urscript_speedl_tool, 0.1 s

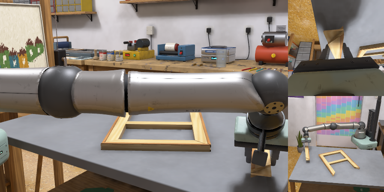R 256 296 670, 19 80 57, -95 0 32, 40. Camera 340, 0 22 98, 100 2 0

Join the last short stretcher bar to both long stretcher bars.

speedl(in_tool([-0.086, 0.044, -0.027, 0.10, 0.01, 0.14]), a=5)
rq_move(186)
